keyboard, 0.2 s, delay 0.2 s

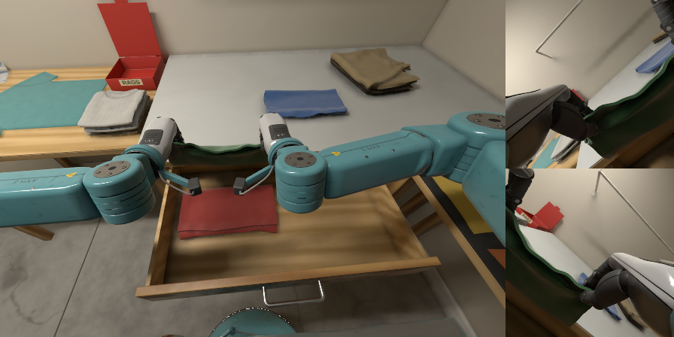R 32 343 348, -5 85 52, -8 -52 85, 0, tips 16 35 125, 22 50 125, 8 50 126. L -175 343 336, -4 85 52, 8 53 -85, 2, tips 16 -34 125, 22 -51 126, 2 -51 126. Base. Head -5 52. Camera 1289, 0 79 61, 100 0 0

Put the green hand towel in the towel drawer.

R> d1 f13 k1 L> f13 x2
